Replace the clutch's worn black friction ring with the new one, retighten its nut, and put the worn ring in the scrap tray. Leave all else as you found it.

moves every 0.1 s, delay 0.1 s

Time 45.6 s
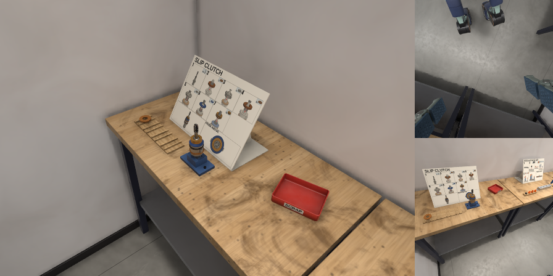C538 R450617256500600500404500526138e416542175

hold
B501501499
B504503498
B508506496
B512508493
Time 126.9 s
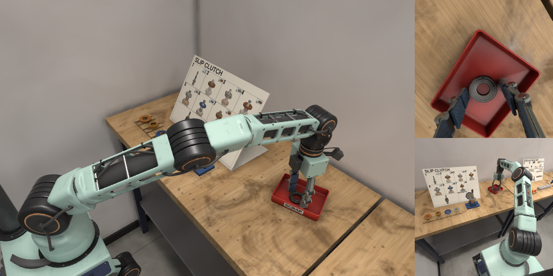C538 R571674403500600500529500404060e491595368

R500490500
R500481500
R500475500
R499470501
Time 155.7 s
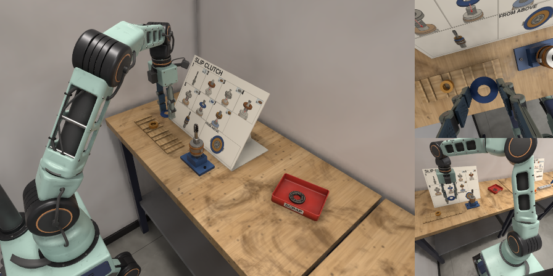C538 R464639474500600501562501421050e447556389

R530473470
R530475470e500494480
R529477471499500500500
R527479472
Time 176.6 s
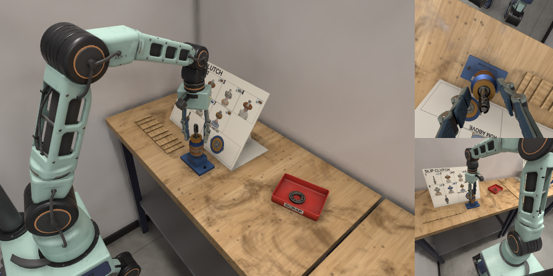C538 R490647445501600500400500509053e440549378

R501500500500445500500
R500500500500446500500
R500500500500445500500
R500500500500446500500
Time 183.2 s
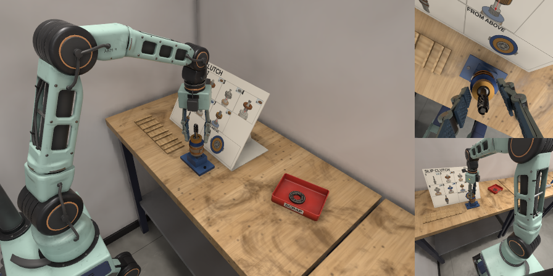C538 R490648445500600500600500496053e432549385

R500500500500445500500
R500499500500445500500
R500499500500445500500
R500500500500446500500
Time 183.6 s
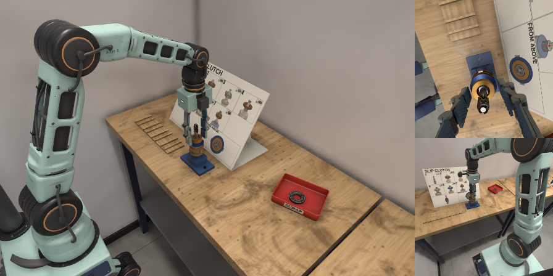C538 R490647445500600500570500571053e434549384

R499501500500444501500
R499500500500445500500
R500500500500446500500
R500500500500446500500
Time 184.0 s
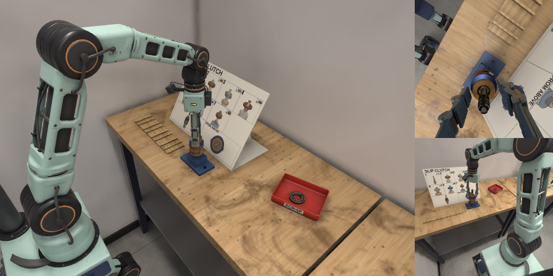C538 R490647445500600500495500600053e436549382

R501500500500445500500
R500500499500445500500
R500500499500446500500e508502494
R500501500500445500500
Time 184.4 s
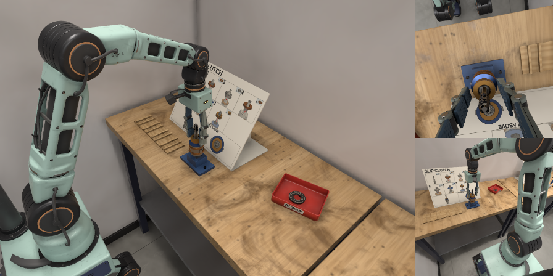C538 R490647445500600500424500565053e438549380

R501500500500446500500
R500500501500445500500
R500500500500445500500
R500500500500445500500
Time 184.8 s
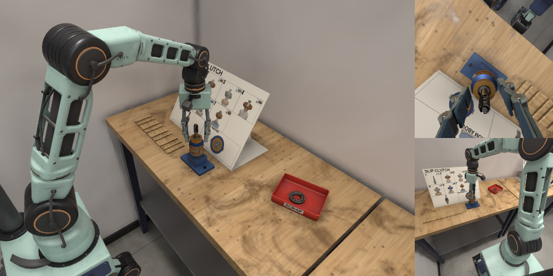C538 R490647445500600500401500488053e441550378

R500500500500446500500
R500500500500445500500
R500500500500444500500
R500500500500446500500
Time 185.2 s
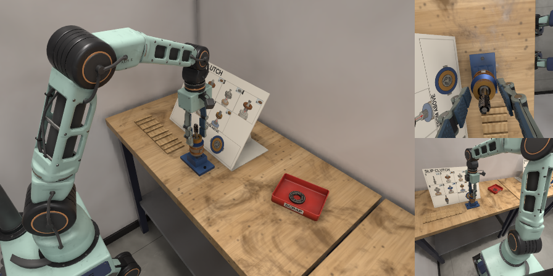C538 R490647445500600500442500419053e444550376

R500500500500445500500
R500500500500446500500e510503491
R500501500500445500500
R500501499500445500500
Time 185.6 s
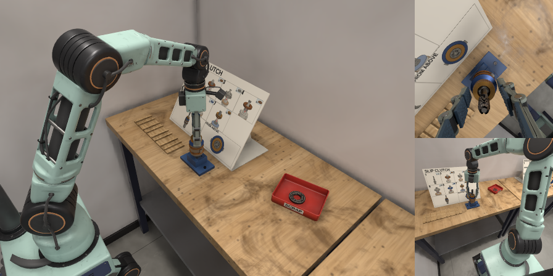C538 R490647445500600500520500402053e447552373

R499500500501449500500
R499500500500468500500
hold
R500500501500499500500
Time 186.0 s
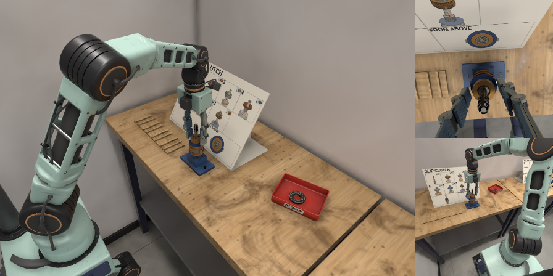C538 R490648445500600500578500437053e451553370

R500500500501500500469
hold
hold
hold
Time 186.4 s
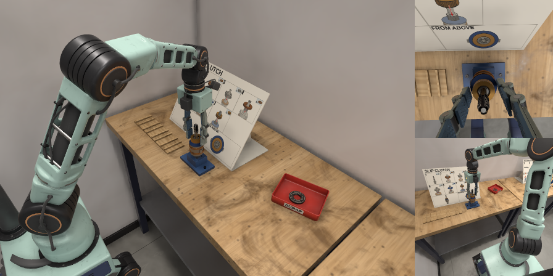C538 R490648445500600500579500438046e451553370

hold
hold
hold
hold
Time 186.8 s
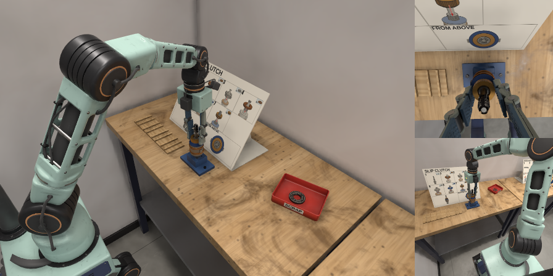C538 R490648445500600500579500438038e451553370

R500500500500523500500
R500500500500546500500
R500500500500555500500
R500500500500554501500
